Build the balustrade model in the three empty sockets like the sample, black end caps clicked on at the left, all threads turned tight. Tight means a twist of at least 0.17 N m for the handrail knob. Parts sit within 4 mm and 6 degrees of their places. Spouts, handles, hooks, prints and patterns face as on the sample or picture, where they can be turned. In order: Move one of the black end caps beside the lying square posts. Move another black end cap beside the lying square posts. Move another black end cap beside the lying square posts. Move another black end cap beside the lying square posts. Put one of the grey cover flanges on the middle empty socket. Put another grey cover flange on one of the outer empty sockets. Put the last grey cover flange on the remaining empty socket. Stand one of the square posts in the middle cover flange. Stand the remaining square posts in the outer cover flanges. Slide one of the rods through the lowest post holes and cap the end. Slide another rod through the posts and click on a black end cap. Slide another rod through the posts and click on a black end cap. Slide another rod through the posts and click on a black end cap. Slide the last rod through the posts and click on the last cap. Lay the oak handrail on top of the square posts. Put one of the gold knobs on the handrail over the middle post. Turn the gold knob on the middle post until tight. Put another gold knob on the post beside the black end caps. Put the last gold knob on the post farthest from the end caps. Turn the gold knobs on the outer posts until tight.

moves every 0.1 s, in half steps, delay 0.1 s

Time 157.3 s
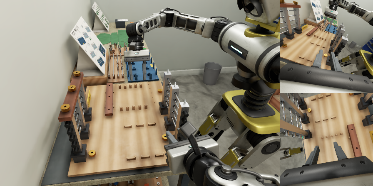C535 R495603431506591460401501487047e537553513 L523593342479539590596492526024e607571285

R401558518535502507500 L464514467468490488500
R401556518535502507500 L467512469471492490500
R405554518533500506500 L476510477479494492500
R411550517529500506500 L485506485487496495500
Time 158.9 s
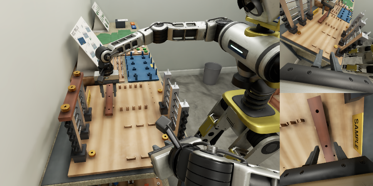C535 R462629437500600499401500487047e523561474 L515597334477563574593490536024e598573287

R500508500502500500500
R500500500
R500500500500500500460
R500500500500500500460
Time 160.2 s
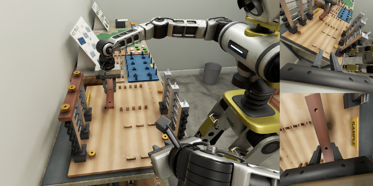C535 R465618434499600500401499487032e523556476 L515597334477563575593490536024e598573287

R564424455
R564424453
R564424453
R564424453
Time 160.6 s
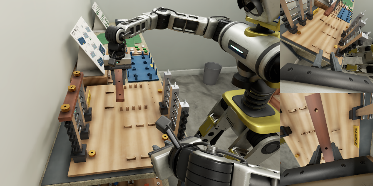C535 R479602425499600500401499487032e524546481 L515597334477563575593490536024e598573287

R566428454
R569430450
R571438447e510456480
R576448443
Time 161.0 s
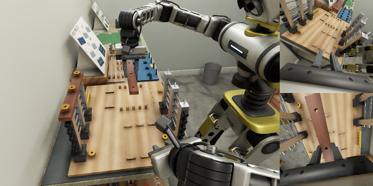C535 R493586415499600500401499487032e526538479 L515597334478563575593490536024e598573287

R580464442
R585474441
R587480437
R587484437
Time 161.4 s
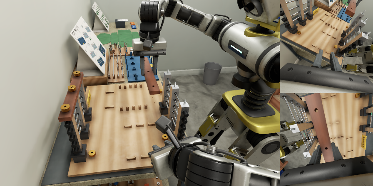C535 R511579403499600500401500487032e528531473 L515597334478563575593490536024e598573287

R583488441
R574488445
R557490458
R540494471
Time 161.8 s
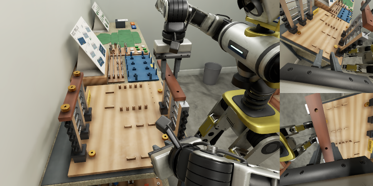C535 R528576391500600500401500487032e529527464 L515597334477563574593490536024e598573287

R521498486
hold
hold
hold
R498506500
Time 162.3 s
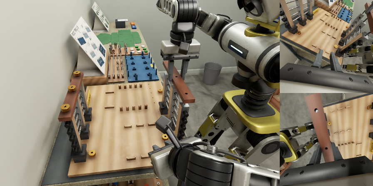C535 R531576388500600500401500487032e530526460 L515597334477563574593490536024e598573287

R498512500
R500516500
R500514500
R500512500
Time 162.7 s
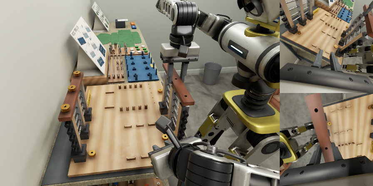C535 R531579388500600500401500487032e530527460 L515597334477563574593490536024e598573287

R500512500
R500508502
hold
R500500500
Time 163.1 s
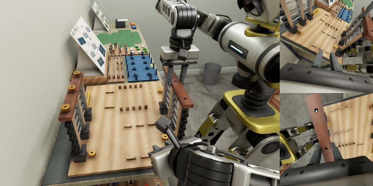C535 R531581388500600500401500487032e529528460 L515597334477563574593490536024e598573287

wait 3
R500508500
R500518500500500500510
hold
R500504500
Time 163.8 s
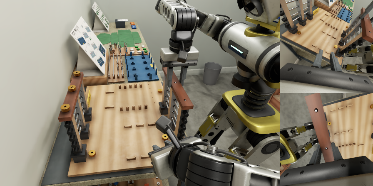C535 R531582388500600500401500487042e529529460 L515597334477563574593490536024e598573287

hold
hold
hold
R500482502
R498466508500498500496
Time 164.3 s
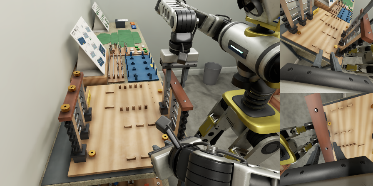C535 R531583388500600500401500487042e529529460 L515597334477563574593490536024e598573287

R496462534500490500500
R492472564500482500500e502486562
R489484588500476500500
R489494600500472500500
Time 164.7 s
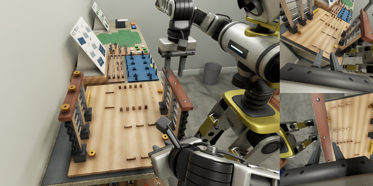C535 R530576397499600500402499478038e529526467 L515597334477563575593490536024e598573287

R490500606500470498500 L500500500
R487500608502470498500
R488500606502468500500
R488504604502468500500
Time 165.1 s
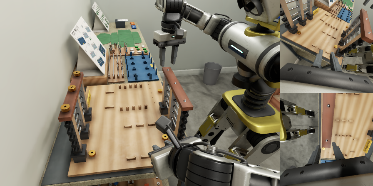C535 R527575420500600500410500457038e531529488 L515597334477563575593490536024e598573287

R489516600500468500500
R492532594500466500500e539536585
R495556578502464498500e535540572
R499578559502466498500
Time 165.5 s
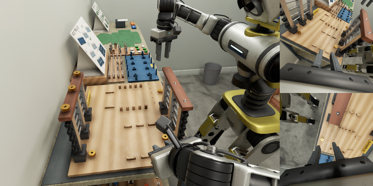C535 R525580440499600499423499436038e537537508 L515597334477563575593490536024e598573287

R501594539500468500500
R505600527500468500500
R506604523502468500500
R504602521502470500500
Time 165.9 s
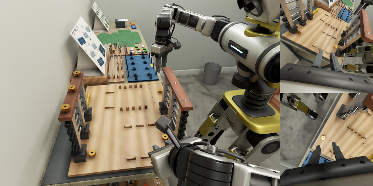C535 R525600448500600500441500420038e542548518 L515596334477563574593490536024e598573287

R504596521500472500500e513540517
R504588519500474500500e513530517
R505568515500480500500
R502546511500488500500
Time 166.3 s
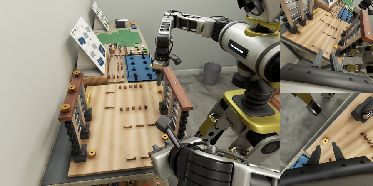C535 R526620453500600501458501409038e544556521 L515597334477563574593490536024e598572287

R499522506500494502500
hold
R500500498500500500500
R500498498
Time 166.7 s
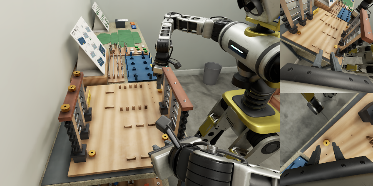C535 R526625454500600500462500408038e545559522 L515596334477563574593490536024e598573287

R500502500
R502516500
R504534499498500498500
R503542496
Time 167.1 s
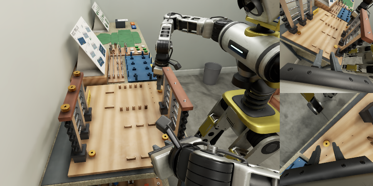C535 R527627454500600500462500408038e545560522 L515596334477563574593490536024e598573287

R500538498
R500524500
hold
hold
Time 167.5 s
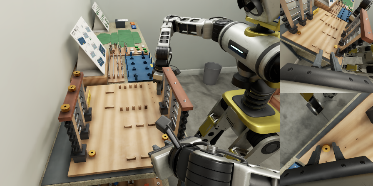C535 R527634453501600500462500408038e545563521 L515597334477563574593490536024e598573287

R500498500500500500462
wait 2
R500500500
R500498500
R500480500
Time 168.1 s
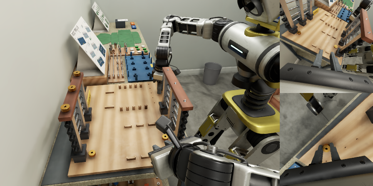C535 R527633453501600500462500408023e545563522 L515597334477563574593490536024e598573287

R500460500
R499438496
R498420491
R495404485e491456492 Le500500500
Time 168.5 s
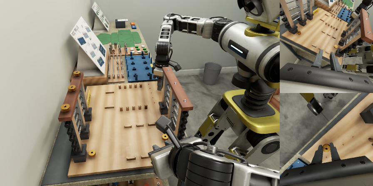C535 R527626453501600500462500408023e545560522 L515597334477563574593490536024e598573287

R496396481e487448483
R494392477
R494394477
R494394477
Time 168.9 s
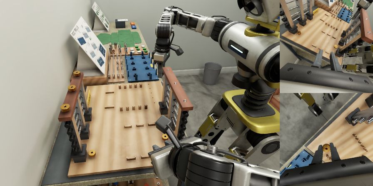C535 R526604449501600500462500408023e543550519 L515597334477563574593490536024e598573287

R495396471
R497404455
R500418437e469448437
R504444415e466452424
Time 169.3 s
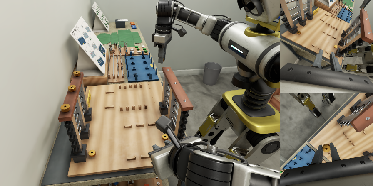C535 R525582442501600500462500408023e539541512 L515596334477563574593490536024e598573287

R509470400e463462409
R511490392e464472401
R511498390
R513500390
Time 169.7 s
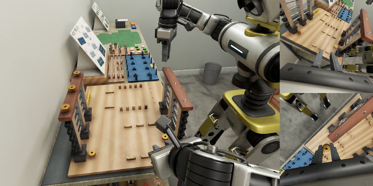C535 R527574422501600500462501408023e531532493 L515596334477563574593490536024e598573287

R513500392
R512502396
R510502404
R508500426
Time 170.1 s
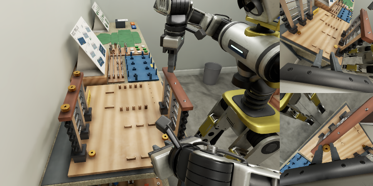C535 R530574400501600500462501408023e528529471 L515597334477563574593490536024e598573287

R506500450
R503500476
hold
hold
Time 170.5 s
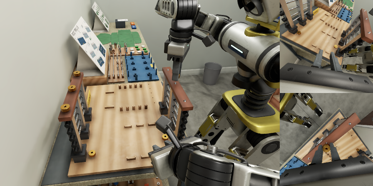C535 R531574388501600500462500408023e529529459 L515597334477563574593490536024e598573287

hold
R502508502
R502518502
R500520502
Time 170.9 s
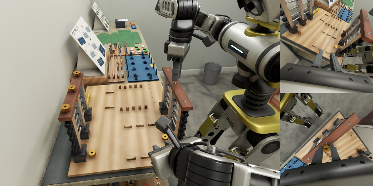C535 R532575388501600500462500408023e528529460 L515597334477563575593490536024e598573287

R500516500
R502512500
R502510500500504500500
R500508500500530500500e504490501
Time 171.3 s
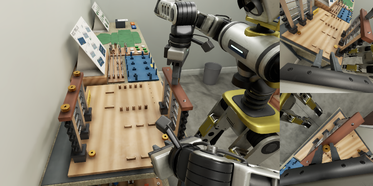C535 R532578388501600500462500408023e528531460 L515597334477563574593490536024e598573287

R500506500500552500500
R500500500500540500500
R500496502
R500494500
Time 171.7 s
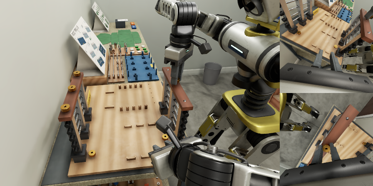C535 R532578388500600500440500420023e529528460 L515597334477563574593490536024e598573287

R500494500
hold
hold
R500496502
R500498502502508502500
